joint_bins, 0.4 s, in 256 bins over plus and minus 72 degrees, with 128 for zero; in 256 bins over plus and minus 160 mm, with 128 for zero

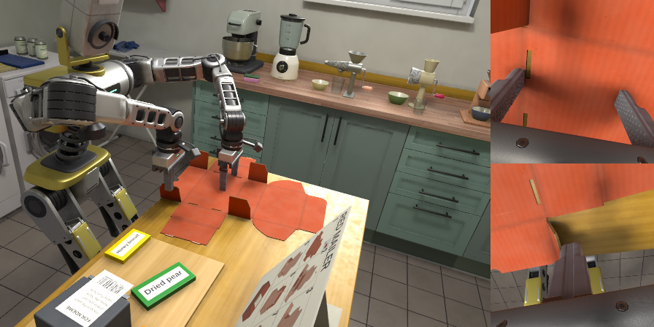R joints 117 32 -119 119 -76 67 -103, 361 -106 69, 0 1 -100, 1 -100 -1, 0. L joints 101 23 -115 87 -78 70 -122, 481 95 15, 0 0 -100, -3 -100 0, 100. Torso joints 380. Base. Camera 773 -940 648, -20 86 -47, 96 28 10

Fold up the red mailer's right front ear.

115 133 131 129 120 103 128 0 128 128 128 128 128 128 128 232 128 128 128 128
